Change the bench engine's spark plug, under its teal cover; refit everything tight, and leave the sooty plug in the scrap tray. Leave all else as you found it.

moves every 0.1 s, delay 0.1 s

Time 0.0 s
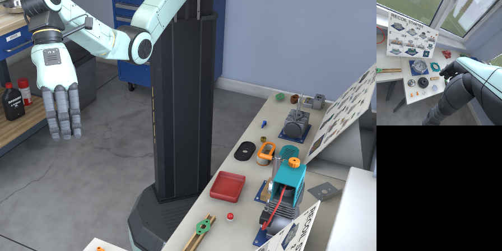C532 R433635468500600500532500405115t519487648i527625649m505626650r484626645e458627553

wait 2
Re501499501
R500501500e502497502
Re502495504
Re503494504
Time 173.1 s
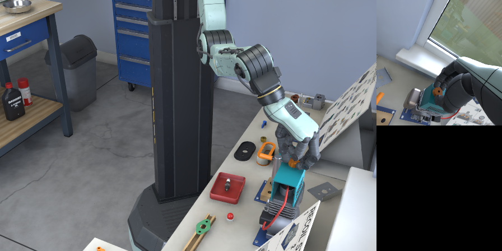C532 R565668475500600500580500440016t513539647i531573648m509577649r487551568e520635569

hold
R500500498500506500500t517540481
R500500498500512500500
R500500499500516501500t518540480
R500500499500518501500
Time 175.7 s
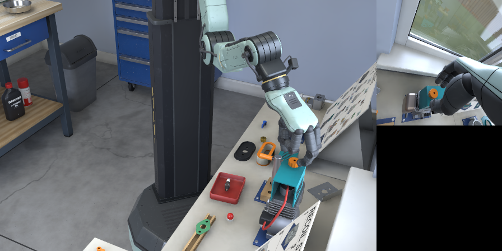C532 R563660475500600500556500417048t519523649i530590650m508590650r487548579e521637574

R468474521r500500501
R461478525
R461481525
R463482523
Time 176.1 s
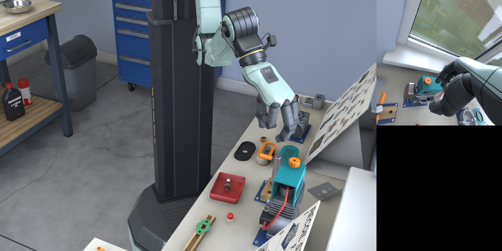C532 R547649485501600499556499417050t519522649i530590650m508591650r487548580e515640578

R470486518
R480491513
R490495507
R497499502
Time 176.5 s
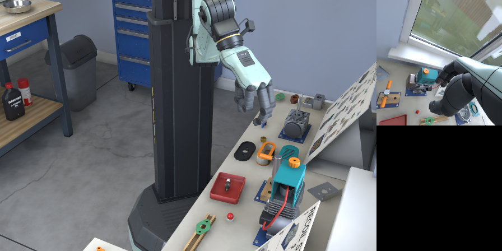C532 R538644491501600500556499417050t519522649i530590650m508591650r487548580e511642580

hold
hold
hold
hold
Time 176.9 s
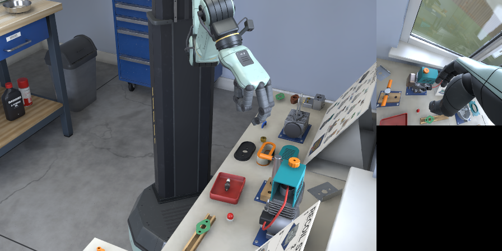C532 R538645491500600500556500417050t519522649i530590650m508591650r487548580e511641580

hold
hold
hold
hold
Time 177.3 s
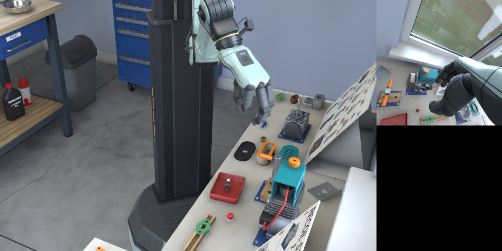C532 R538645491500600500556500417050t519522649i530590650m508591650r487548580e511641580

hold
hold
hold
hold
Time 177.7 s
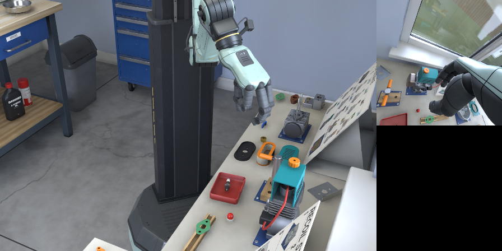C532 R538645491500600500556500417050t519522649i530590650m508591650r487548580e511641580

done
